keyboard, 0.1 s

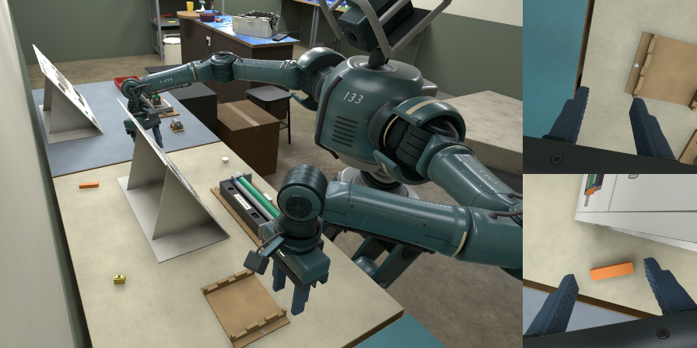R -344 602 1099, 22 97 -12, -52 1 -85, 70. L 70 489 411, -1 100 0, -52 -1 85, 44. Base. Camera 657, 3 53 85, 100 -5 0

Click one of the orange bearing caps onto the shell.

R> a1 f10 w1
